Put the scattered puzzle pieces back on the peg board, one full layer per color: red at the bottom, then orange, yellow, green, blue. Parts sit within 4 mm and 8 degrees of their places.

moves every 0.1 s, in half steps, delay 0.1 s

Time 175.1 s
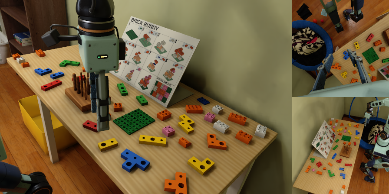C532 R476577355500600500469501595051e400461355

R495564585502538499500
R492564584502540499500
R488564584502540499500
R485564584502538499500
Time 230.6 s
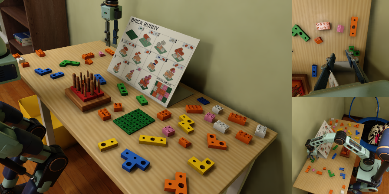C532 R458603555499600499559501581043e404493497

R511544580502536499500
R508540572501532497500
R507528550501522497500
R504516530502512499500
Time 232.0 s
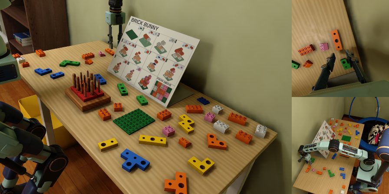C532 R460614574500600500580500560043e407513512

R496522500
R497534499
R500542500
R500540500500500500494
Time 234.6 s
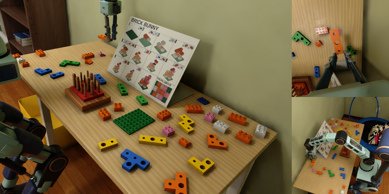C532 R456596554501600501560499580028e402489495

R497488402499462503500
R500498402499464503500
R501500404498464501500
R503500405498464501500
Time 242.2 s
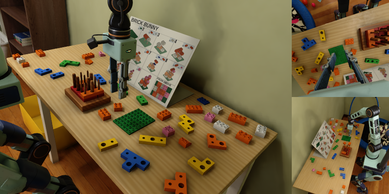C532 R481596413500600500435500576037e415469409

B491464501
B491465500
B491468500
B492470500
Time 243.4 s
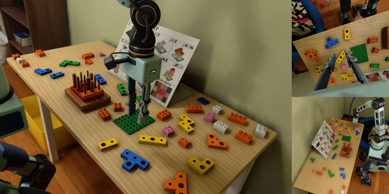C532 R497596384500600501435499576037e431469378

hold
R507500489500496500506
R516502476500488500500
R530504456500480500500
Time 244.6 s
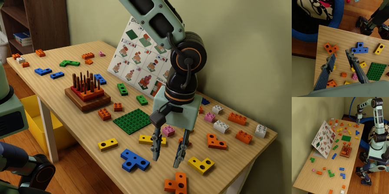C532 R519607351499600501405499532043e450483361

R547534430499468498500
R532524453499478498500
R520512474499488498500
R509504488499494498500
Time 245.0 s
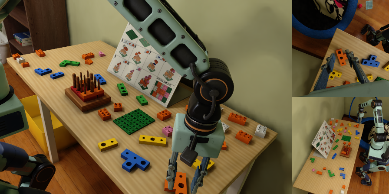C532 R528614338499600500401499512043e457494352

R504502495
hold
R500500500499500498500
R500500500
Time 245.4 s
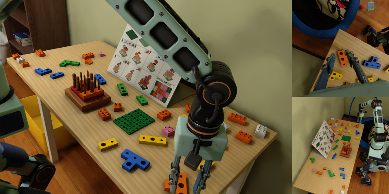C532 R529614337499600500401500511043e458495351

hold
hold
R499504498
R499510494502500499500
R499524494
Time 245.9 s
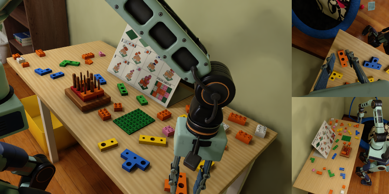C532 R529614337500600500401500510043e458495351

R499536498
R500542500
R498540501500500500494
R500526500
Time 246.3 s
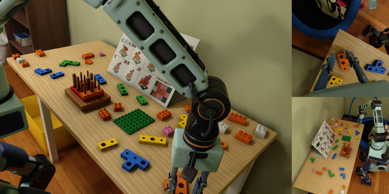C532 R529622336500600500401500510043e460499349

R500514500
hold
hold
R501500502500500500483
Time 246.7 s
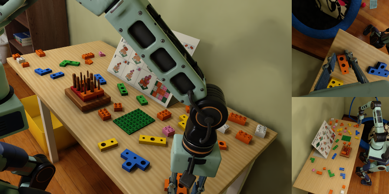C532 R529625336500600500401500510037e461501349

hold
hold
hold
hold
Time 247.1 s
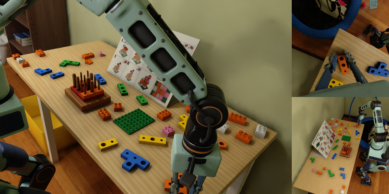C532 R529625336500600500401500510028e462501349

hold
R500490500500500500490
R498474501
R494450506500502500500
R489432513500508500500
R478420530501516502500
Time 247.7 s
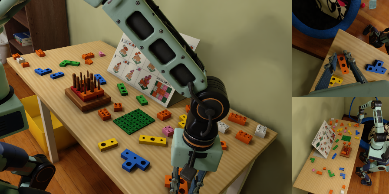C532 R528619337501600500401501511028e459497350

R466416544501524502500
R459418555499528503500
R456426562499532503500
R454442567499534503500
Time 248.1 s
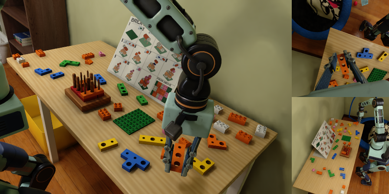C532 R522602345501600500404501527028e449484357

R452458571501536502500
R453478573501536502500
R453492573501536502500
R454498572499536503500
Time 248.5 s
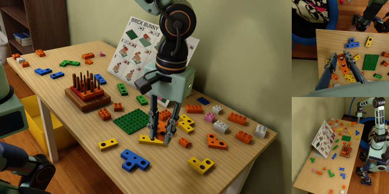C532 R511592361501600500414501551028e439474368

R456500573500538500500
R453500577500538500500
R454500575500536500500
R454498575501536502500
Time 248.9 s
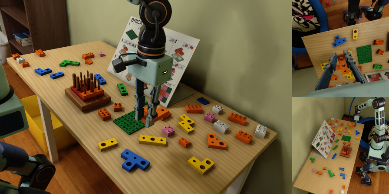C532 R501592377501600500432501573028e431469376

R455500576501538502500
R456500573500538500500
R454500575500536500500
R454498575501536502500
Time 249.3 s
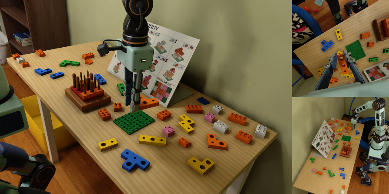C532 R491592393501600499455501589028e425467382

R454498575501538502500
R452500571501538502500
R450500572500538500500
R447500571500538500500
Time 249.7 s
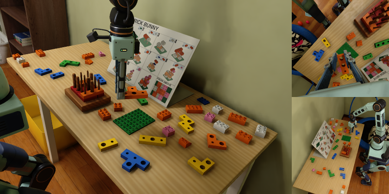C532 R481592410500600499481501598028e419465387

R449500570500536500500
R447500567502536499500
R446498565502538499500
R441498566501538502500
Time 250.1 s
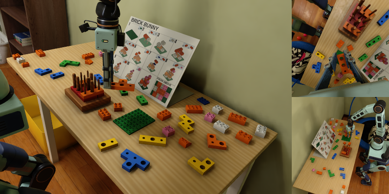C532 R470592425501600499509501600028e415464390

R440500567501538502500
R439500562500536500500
R439500558500536500500
R436500557501538502500
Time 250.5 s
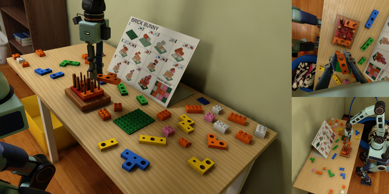C532 R457592439500600499536501593028e411464393

R434500556501538502500
R431500553502536499500
R429502550502536499500e493500511
R434508542500534500500e499502514
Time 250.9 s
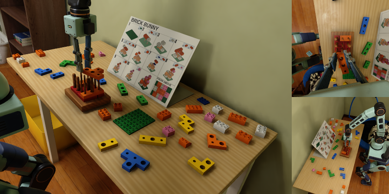C532 R442592452500600500560500580028e408464397

R443516534501530502500
R461516524501520502500
R479512512501510502500
R493508504500504500500
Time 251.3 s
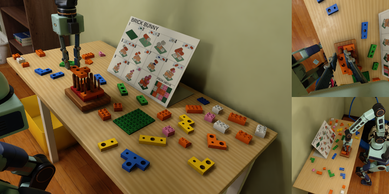C532 R430595459500600499576500566028e408464400

R498504501500502500500
R498502501
hold
hold
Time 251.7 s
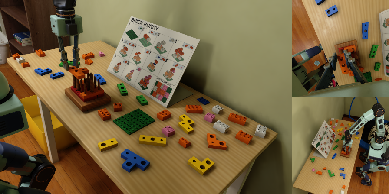C532 R429596460500600500577500564028e408465401

hold
R501502502
R502506503
R502508503
R502508503
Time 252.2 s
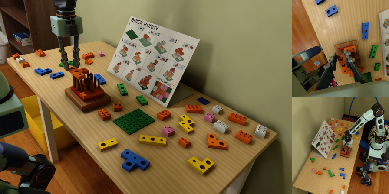C532 R429597460500600500577500564028e409465402

R501510502
R500512500
R500514500
R500514500
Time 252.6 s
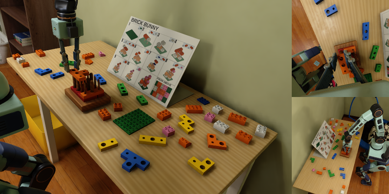C532 R429599461500600500577500564028e410466404

R500520500
R500526500
R500534500
R502540499
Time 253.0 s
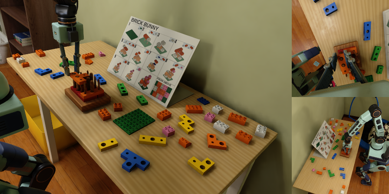C532 R429603461500600500577500564028e412467407

R499536498
R500528500
R500518500
R500510500
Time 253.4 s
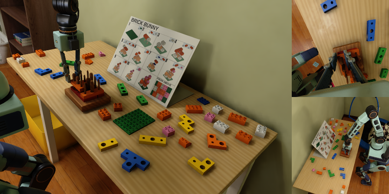C532 R429611461500600500577500564028e415470412

R500504500
hold
hold
hold
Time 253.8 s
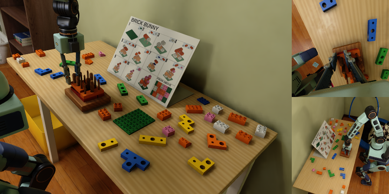C532 R429613461500600500577500564028e415471413

R500500500500502500510
R500500500500502500509
R500500500500500500500
hold
R500492500
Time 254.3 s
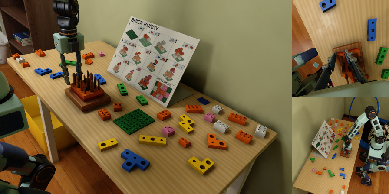C532 R429613461500600500577500563037e415471413

R500478500
R500456500
R500434500
R508428498
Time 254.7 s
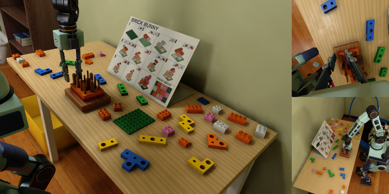C532 R429608461500600500577500564037e413468410

R516440492500502500500
R535462481500506500536
R560480468498512501500
R581494456498514501500
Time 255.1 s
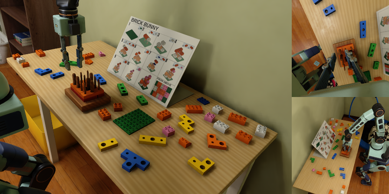C532 R433595459500600500578500562037e408464400

R591502450500516500500
R595502448500518500500
R596500449500518500500
R594500450499516498500
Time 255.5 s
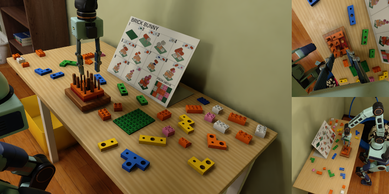C532 R449594450500600500584500554049e413465398

R595500448499516498500
R596502447499516498500
R596502449499516498500e544514492
R597500448499518498500
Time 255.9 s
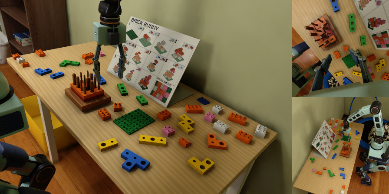C532 R473594437499600500591501541073e420467397

R596500449499518498500
R592500451499516498500
R596502449499516498500
R597506448501518497500
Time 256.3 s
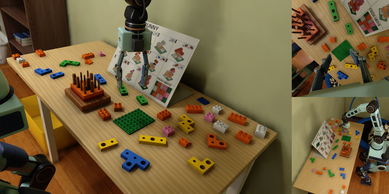C532 R494594426499600500596501529073e431471396

R596510449502518499500
R596516449500516500500
R592524451499516498500
R589530451501516497500
